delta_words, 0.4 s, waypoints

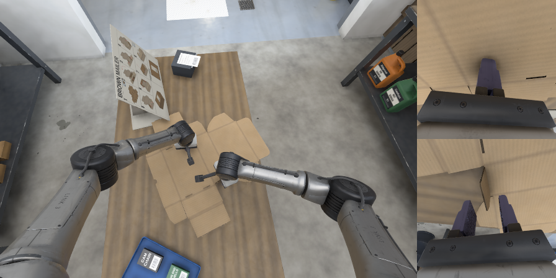R 62 762 148, -1 100 0, -42 -1 91, 40. L -100 853 307, 0 100 0, -100 0 -9, 0. Base. Head 3 68. Camera 1668, 0 93 38, 100 0 0

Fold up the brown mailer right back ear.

R down 53 near 1 tipaway 0 L down 10 near 6 tipaway 0 open 1 B500500500 E500499
